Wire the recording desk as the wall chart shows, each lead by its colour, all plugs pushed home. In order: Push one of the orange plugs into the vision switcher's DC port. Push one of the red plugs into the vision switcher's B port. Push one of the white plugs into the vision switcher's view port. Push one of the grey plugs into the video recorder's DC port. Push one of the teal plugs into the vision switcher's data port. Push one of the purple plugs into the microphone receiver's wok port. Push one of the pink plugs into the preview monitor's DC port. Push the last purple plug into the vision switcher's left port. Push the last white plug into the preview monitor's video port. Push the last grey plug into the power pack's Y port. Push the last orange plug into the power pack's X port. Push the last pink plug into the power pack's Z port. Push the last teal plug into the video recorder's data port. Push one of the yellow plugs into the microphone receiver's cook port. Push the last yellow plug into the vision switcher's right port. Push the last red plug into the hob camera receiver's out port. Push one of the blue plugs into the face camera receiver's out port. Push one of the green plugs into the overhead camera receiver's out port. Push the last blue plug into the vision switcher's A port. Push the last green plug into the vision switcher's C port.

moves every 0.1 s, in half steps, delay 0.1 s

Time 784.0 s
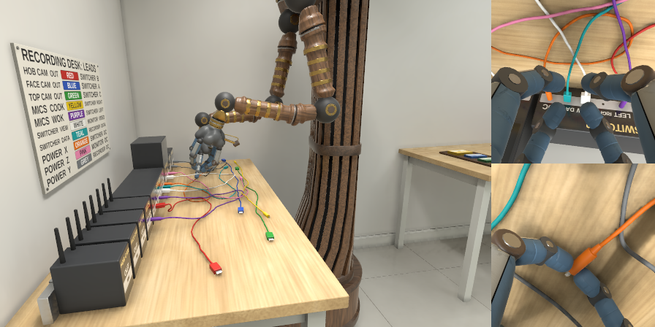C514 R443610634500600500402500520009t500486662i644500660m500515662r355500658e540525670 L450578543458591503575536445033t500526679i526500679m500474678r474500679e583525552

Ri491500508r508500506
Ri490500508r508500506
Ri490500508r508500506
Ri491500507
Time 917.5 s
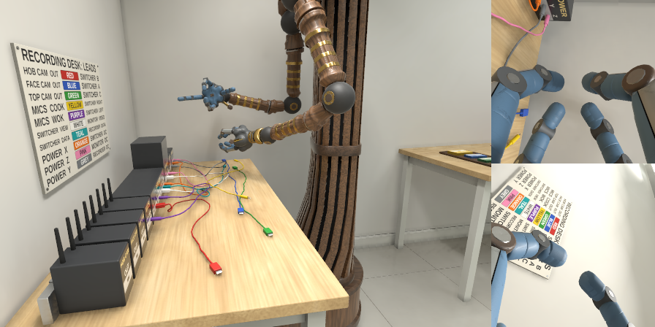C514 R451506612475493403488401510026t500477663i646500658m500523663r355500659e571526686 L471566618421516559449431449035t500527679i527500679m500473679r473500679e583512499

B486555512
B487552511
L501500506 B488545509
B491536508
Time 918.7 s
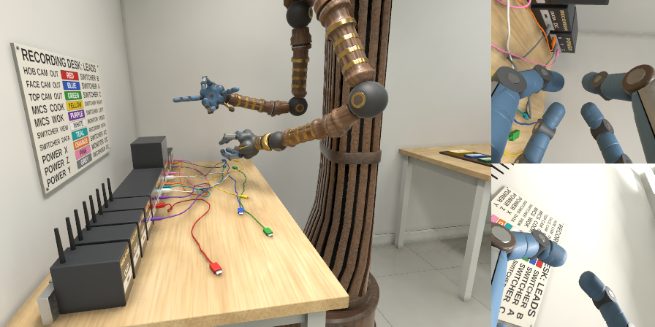C514 R455506578479493402488401510026t500477663i646500658m500523663r355500659e572526657 L476566585418516556451431447035t500527679i527500679m500473679r473500679e591512470

hold
hold
hold
R499514516508504497500t500499500m500501500
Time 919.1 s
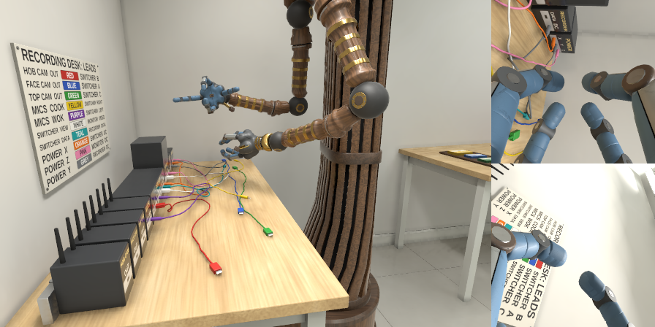C514 R455506577479493402488401510026t500477663i646500658m500523663r355500659e572526656 L476566584418516556451431447035t500527679i527500679m500473679r473500679e591512470

R494532532518508493500
R489548549523512488500
R484556559527514486500
R480560565529518484500
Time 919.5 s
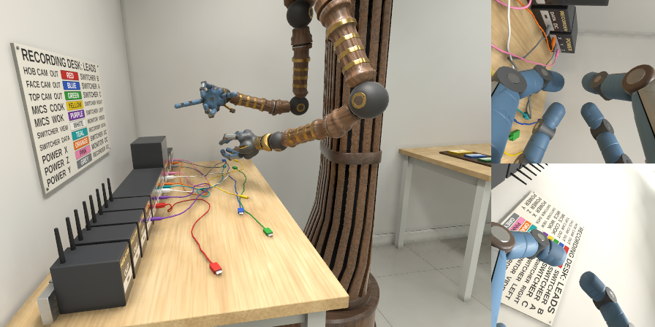C514 R453515585473508404482402497028t500476663i646500658m500524663r355500659e574526659 L476566584418516556451431447035t500527679i527500679m500473679r473500679e591512470

R480560565529520484500e512494523
R478558566527520484500e509494521
R476556564527520484500e503496514
R474554564527522482500
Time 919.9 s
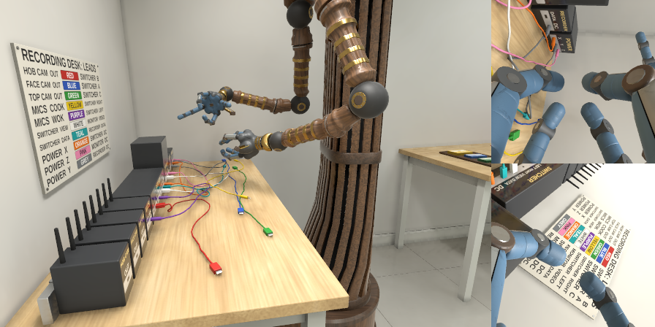C514 R446531602461533414466408480028t500476663i646500658m500524663r355500659e577525664 L476566584418516556451431447035t500527679i527500679m500473679r473500679e591512470

R476554562525524482500
R476554564525524482500
R478554564523524482500
R482556561523526482500
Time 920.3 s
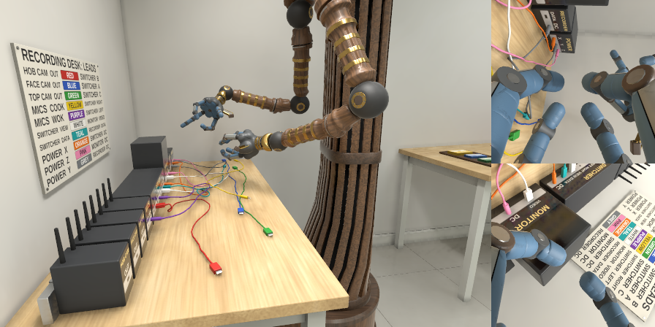C514 R441542615454551427452417472028t500476663i646500658m500524663r355500659e576525664 L476566584418516556451431447035t500527679i527500679m500473679r473500679e591512470

R484558561523526480500
R490558561523524480500
R496558558523524478500e494502496
R506560554520524477500
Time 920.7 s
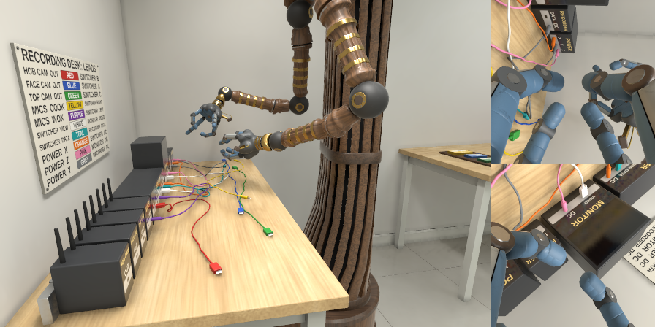C514 R437556629451568446436429470028t500476663i646500658m500524663r355500659e575525662 L476566584418516556451431447035t500527679i527500679m500473679r473500679e591512470

R511562551518522477500
R517562551518522475500
R525562548518522475500
R533560544518520473500
